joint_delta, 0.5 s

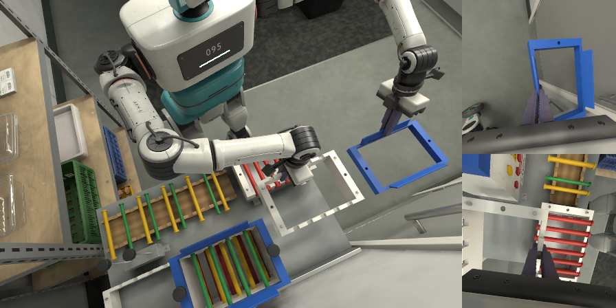R joints 100 5 -103 74 -76 82 -12, 489 13 178, -1 -1 -100, -98 20 1, 10. L joints 113 62 -123 89 -83 59 -78, 567 398 178, 33 -7 -94, 92 -19 34, 5. Torso joints 382. Base. Camera 589 -220 912, -33 18 -93, 56 82 -4

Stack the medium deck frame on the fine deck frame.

R547536512772495462727490 L502505500507494496504495 B500500500
